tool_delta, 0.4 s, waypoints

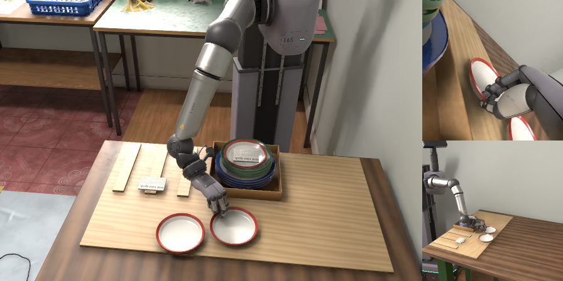R 30 773 670, 21 94 -26, 59 -34 -73, 0, tips 12 31 104, 19 42 105, 5 43 104, -8 34 52. Base. Camera 796, 0 62 78, 100 -1 0

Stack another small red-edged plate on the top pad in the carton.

R499503495488500499500t502517494i498491496m499493497r500501497
